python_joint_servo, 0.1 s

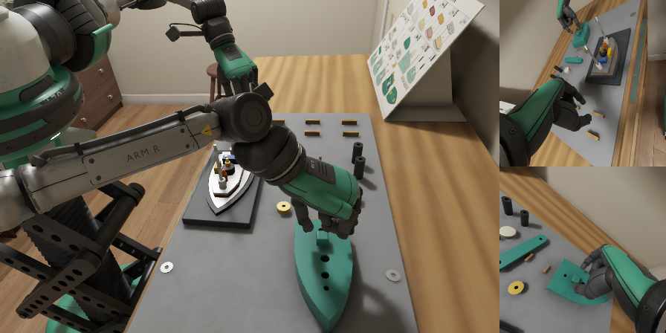R joints 101 44 -96 90 67 -57 50, 634 -154 80, 0 7 -100, 100 8 1, 20, tips 15 23 125, 15 71 125, 6 43 74, -10 41 66, -22 40 59. L joints 125 81 -118 129 92 -49 0, 427 199 90, 0 0 -100, -68 73 0, 13, tips 15 -28 125, 15 -66 126, 7 -44 73, -9 -40 66, -21 -39 59. Torso joints 228. Base. Camera 615 -492 442, -19 78 -60, 98 18 -9
right.servo_j([1.762, 0.772, -1.667, 1.569, 1.170, -0.994, 0.879])
right.gripper.move(0.020)
right.move_thumb(0.015, 0.023, 0.125)
right.move_index(0.015, 0.071, 0.125)
right.move_middle(0.006, 0.043, 0.074)
right.move_ring(-0.010, 0.041, 0.066)
right.move_little(-0.022, 0.040, 0.059)
left.servo_j([2.178, 1.411, -2.054, 2.254, 1.604, -0.861, 0.003])
left.gripper.move(0.013)
left.move_thumb(0.015, -0.028, 0.125)
left.move_index(0.015, -0.066, 0.126)
left.move_middle(0.007, -0.044, 0.073)
left.move_ring(-0.009, -0.040, 0.066)
left.move_little(-0.021, -0.039, 0.059)
torso.move(0.228)
base.move(0.000, 0.000, 0.000)

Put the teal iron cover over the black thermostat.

right.servo_j([1.742, 0.784, -1.672, 1.580, 1.155, -0.974, 0.879])
right.move_thumb(0.015, 0.022, 0.125)
right.move_little(-0.021, 0.040, 0.059)
left.gripper.move(0.012)
left.move_ring(-0.009, -0.041, 0.065)
